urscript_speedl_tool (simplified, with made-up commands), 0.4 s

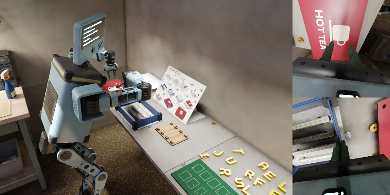R -132 916 1499, 0 100 0, -53 0 85, 3. L -290 836 1720, 0 100 0, -85 0 -53, 41. Base. Camera 1842, 0 51 86, 100 -1 0

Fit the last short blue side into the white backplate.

right: speedl(in_tool([0.000, -0.001, 0.033, 0.00, 0.00, 0.00]), a=5)
right: rq_move(214)
left: speedl(in_tool([0.000, 0.000, 0.000, 0.00, 0.00, 0.00]), a=5)
left: rq_move(159)
set_base([0.000, 0.000, 0.000])
